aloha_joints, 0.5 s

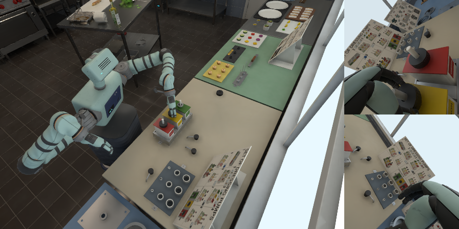R joints 136 125 -73 127 148 -117 74, 337 -377 301, 0 0 -100, 100 -1 0, 57, tips 12 5 104, 20 74 105, 5 74 105. L joints 104 58 -70 108 108 -70 43, 511 27 143, 1 1 -100, -58 81 1, 42, tips 14 -11 104, 20 -65 105, 6 -65 105. Torso joints 168. Base. Camera 798 -658 1019, -25 59 -77, 95 31 -7
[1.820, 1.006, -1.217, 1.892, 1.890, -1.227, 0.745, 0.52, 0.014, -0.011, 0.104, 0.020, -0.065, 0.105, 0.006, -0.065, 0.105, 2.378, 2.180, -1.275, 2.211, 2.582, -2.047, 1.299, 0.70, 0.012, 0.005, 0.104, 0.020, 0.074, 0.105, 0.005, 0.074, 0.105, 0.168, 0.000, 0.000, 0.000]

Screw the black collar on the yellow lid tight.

[1.699, 0.787, -1.021, 1.429, 2.623, -1.711, -0.405, 0.34, 0.013, -0.031, 0.100, 0.019, -0.055, 0.103, 0.006, -0.055, 0.102, 2.377, 2.179, -1.274, 2.211, 2.582, -2.049, 1.301, 0.71, 0.012, 0.004, 0.105, 0.020, 0.074, 0.105, 0.005, 0.074, 0.105, 0.168, 0.000, 0.000, 0.000]
